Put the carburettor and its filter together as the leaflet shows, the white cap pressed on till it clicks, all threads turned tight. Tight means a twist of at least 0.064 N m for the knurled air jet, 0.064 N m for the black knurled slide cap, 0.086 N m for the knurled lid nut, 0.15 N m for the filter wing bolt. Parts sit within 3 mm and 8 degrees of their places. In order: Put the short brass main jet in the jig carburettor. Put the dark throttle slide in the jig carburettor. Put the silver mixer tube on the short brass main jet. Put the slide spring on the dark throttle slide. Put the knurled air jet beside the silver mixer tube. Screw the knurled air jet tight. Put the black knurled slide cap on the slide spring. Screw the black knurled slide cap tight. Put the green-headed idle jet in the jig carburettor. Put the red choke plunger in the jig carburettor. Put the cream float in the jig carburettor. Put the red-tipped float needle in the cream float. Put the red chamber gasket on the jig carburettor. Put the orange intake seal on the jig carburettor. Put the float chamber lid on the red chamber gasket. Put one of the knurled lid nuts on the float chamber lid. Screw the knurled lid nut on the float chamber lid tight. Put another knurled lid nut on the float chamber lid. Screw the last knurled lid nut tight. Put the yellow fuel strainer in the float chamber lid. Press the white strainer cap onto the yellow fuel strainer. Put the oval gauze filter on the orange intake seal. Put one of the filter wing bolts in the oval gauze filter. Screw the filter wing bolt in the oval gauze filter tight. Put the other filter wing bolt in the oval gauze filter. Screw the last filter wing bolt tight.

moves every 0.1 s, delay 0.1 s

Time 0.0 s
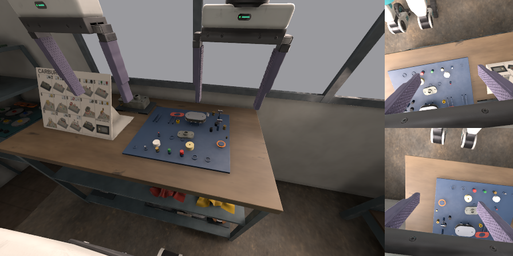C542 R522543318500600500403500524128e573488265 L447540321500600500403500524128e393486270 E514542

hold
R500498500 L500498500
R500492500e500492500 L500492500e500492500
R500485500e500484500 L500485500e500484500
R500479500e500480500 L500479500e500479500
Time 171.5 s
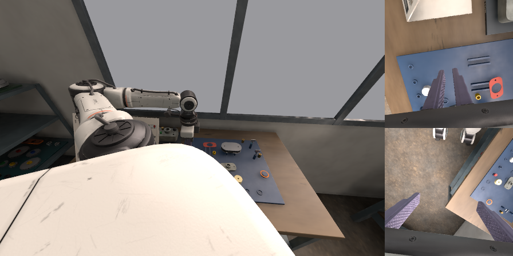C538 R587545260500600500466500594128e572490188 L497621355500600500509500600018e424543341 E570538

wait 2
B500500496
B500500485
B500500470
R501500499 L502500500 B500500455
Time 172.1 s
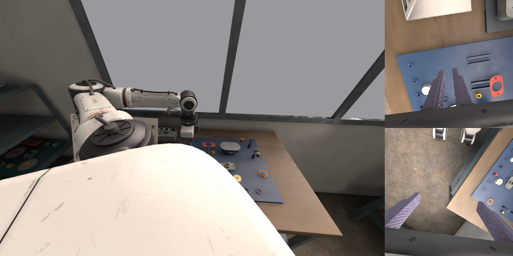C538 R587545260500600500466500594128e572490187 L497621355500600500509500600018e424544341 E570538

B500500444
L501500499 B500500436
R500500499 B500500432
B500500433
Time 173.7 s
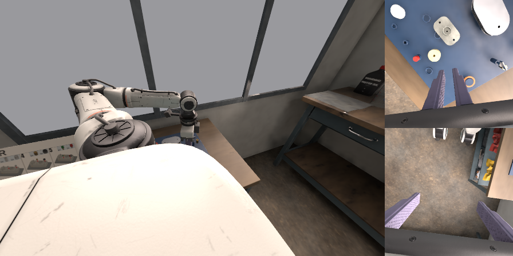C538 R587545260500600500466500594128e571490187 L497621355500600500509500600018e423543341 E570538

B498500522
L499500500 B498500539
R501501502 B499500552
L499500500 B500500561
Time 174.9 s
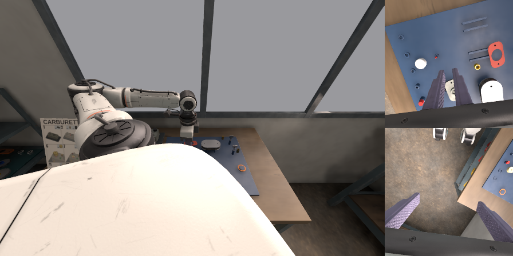C538 R587545260500600500466500594128e572490188 L497621355500600500508500600018e424543341 E570538

hold
R499500501
hold
hold
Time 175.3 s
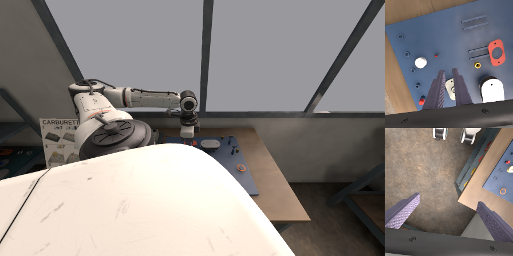C538 R587545260500600500466500594128e572490188 L497621355500600500509500600018e424543341 E570538

hold
L505498498500502500500
L512497496500505500508
L523499490500509500500
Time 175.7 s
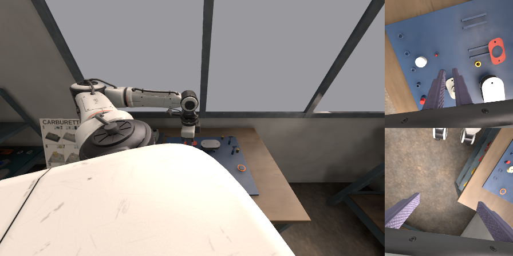C538 R587545260500600500466500594128e572490188 L499620355500600500511500599018e425543342 E570538

L532501484500513500500
L537504476500517500500
L537507469500519500500
L531510463500519500500
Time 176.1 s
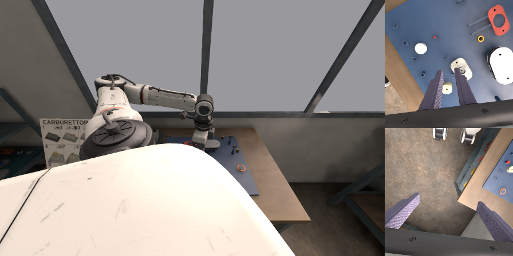C538 R587545260500600500466500594128e572490188 L513621346500600500533500594026e437542350 E570538

L526513460500519500500
L518515461500518500500
L511517466500515499500
L505516479499509499500
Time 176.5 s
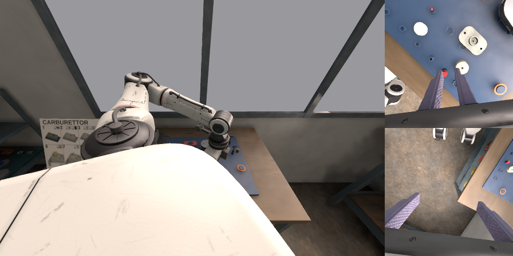C538 R587545260500600500466500594128e572490188 L523627329499600501558500581026e455542358 E570538

L502512492499504499500
L501507499
hold
hold
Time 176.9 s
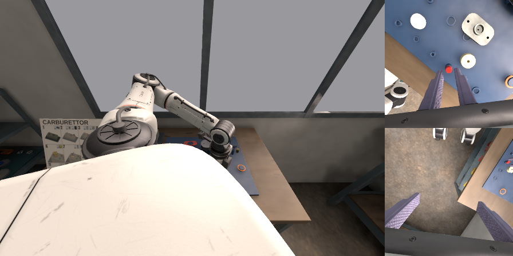C538 R587545260500600500466500594128e572490188 L524632325500600500563500578026e461543359 E570538

hold
L500506500
L500512500500500501500
L500515500
L500515500
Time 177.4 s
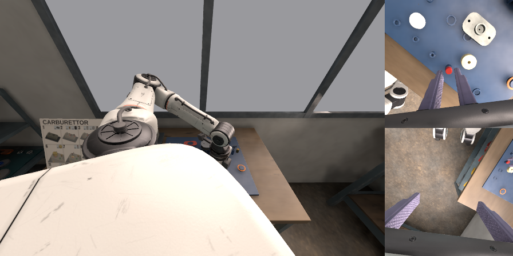C538 R587545260500600500466500594128e572490188 L524635325500600500563500578026e462544359 E570538

L500513500
L499509500
hold
hold
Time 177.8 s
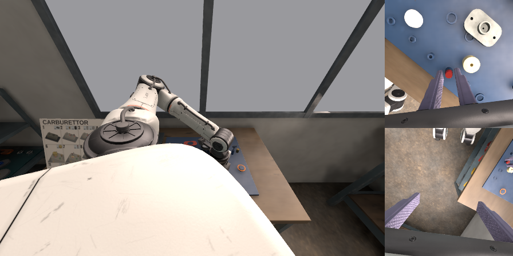C538 R587545260500600500466500594128e572490188 L524640325499600500563501578026e464545360 E570538

L500500500500500500494
hold
hold
hold
hold
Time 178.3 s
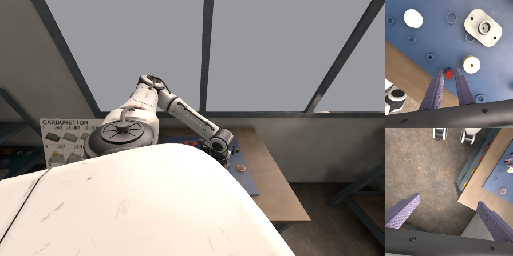C538 R587545260500600500466500594128e572490188 L524640325499600500563501578020e464545360 E570538

L500500500500500500494
hold
L500500500500500500495
hold
L500500500500500499495
hold
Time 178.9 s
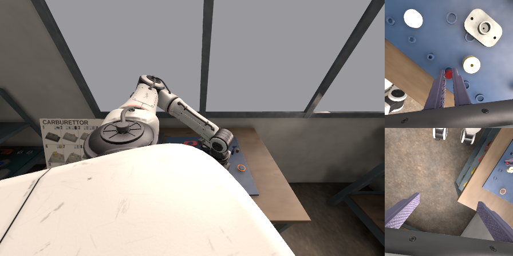C538 R587545260500600500466500594128e572490188 L524640325499600500563501578015e464545360 E570538

L500500500500500500500
hold
hold
L500494500
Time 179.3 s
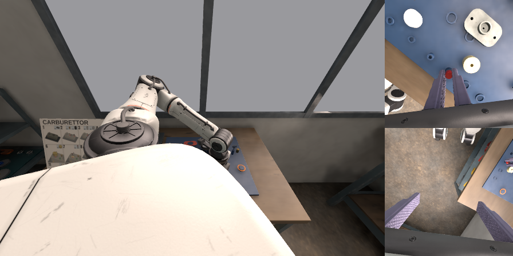C538 R587545260500600500466500594128e572490188 L524640325500600500563500578015e463545359 E570538

L500487502
L498480508
L496475517
L492476530500501500500
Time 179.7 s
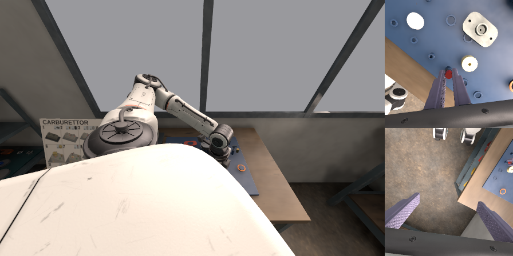C538 R587545260500600500466500594128e572490188 L524635327500600500563500578015e460544359 E570538

L488480541
L484484546500501501500e468498487
L481487548501502501500e471501487
L478489547501502500500e473502486
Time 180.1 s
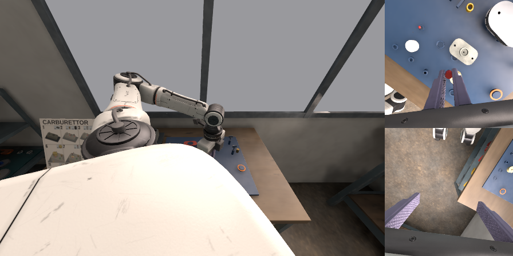C538 R587545260500600500466500594128e572490188 L519626343500600499564501577015e446541355 E570538

L476490545e475502487
L472491543500501500500e479501488
L470491542501502501500e481502488
L466492540501502501500e482503488
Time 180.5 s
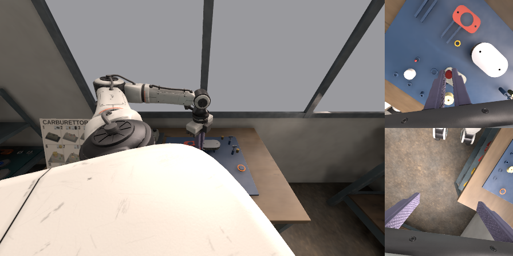C538 R587545260500600500466500594128e572490188 L508621364500600499565500576015e435543349 E570538

L464493538
L461494534501501500500
L458494531501502500500
L456495528e483502485
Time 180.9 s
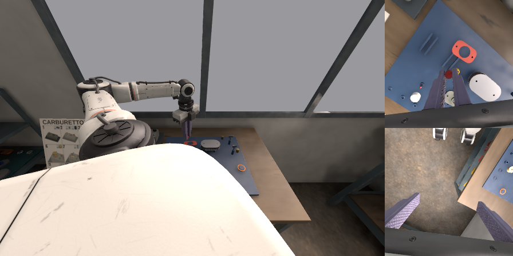C538 R587545260500600500466500594128e572490188 L492618380500600500567500574015e427543343 E570538

L454496525500501501500e486503487
L452497521500501501500e486502486
L451498518
L450499515501502500500
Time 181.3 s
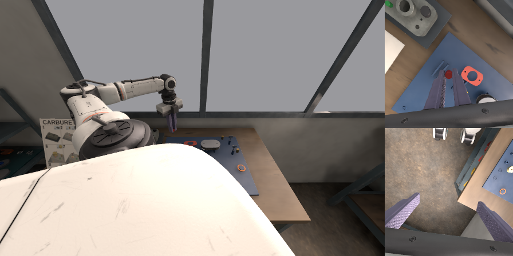C538 R587545260500600500466500594128e572490188 L471616392500600499569500573015e420544337 E570538

L450501513
L453503510500501501500
L460506507500501501500e492503489
L475509503
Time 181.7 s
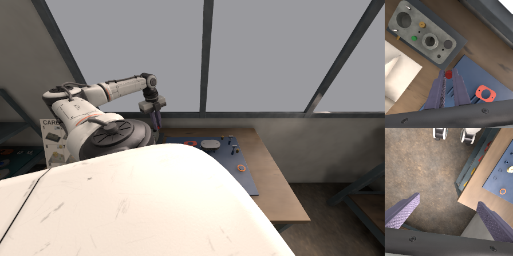C538 R587545260500600500466500594128e572490188 L449617398500600500570500571015e415544331 E570538

L489510501
L497506500
L499502500
hold
